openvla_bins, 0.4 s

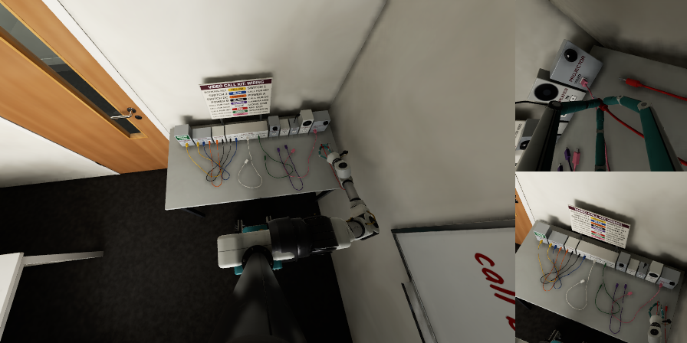R 475 -182 1289, -13 -59 80, 9 79 60, 10, tips 0 -9 197, 11 5 198, -12 4 198. Base. Camera 1202, -1 -36 -93

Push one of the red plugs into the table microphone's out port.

62 115 130 132 128 131 0 128 128 128 128 128 128 128 129 128 128 128 128
